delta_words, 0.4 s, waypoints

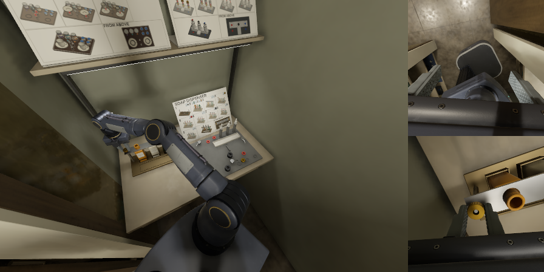R -450 633 462, 0 100 0, 98 0 19, 27. L -410 389 -215, 0 100 0, -19 0 98, 110. Base. Head -45 48. Camera 779, 0 75 66, 100 0 0

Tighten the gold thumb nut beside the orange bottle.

R down 1 near 1 cw 17 open 15 L right 0 B500500500
